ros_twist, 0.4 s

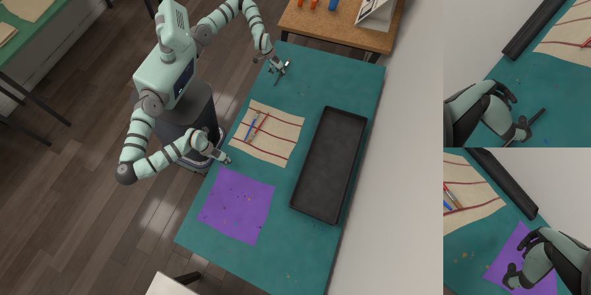R 461 -266 93, 0 0 -100, 100 0 0, 17, tips 14 19 91, 14 60 92, 5 37 63. L 497 309 71, 0 0 -100, -100 3 0, 17, tips 14 -19 91, 14 -60 91, 5 -36 62. Base. Camera 733 -574 1117, -27 33 -91, 89 45 -10

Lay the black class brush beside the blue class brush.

right_twist: {linear: {x: 0.000, y: 0.000, z: 0.000}, angular: {x: 0.00, y: 0.00, z: 0.00}}
right_gripper: {position: 0.017}
right_thumb: {thumb_x: 0.000, thumb_y: 0.000, thumb_z: 0.000}
right_index: {index_x: 0.000, index_y: 0.000, index_z: 0.000}
right_middle: {middle_x: 0.000, middle_y: 0.000, middle_z: 0.000}
left_twist: {linear: {x: 0.000, y: 0.188, z: -0.041}, angular: {x: 0.00, y: 0.00, z: -0.02}}
left_gripper: {position: 0.017}
left_thumb: {thumb_x: 0.000, thumb_y: 0.000, thumb_z: 0.000}
left_index: {index_x: 0.000, index_y: 0.000, index_z: 0.000}
left_middle: {middle_x: 0.000, middle_y: 0.000, middle_z: 0.000}
cmd_vel: {linear: {x: 0.000, y: 0.000}, angular: {z: 0.000}}
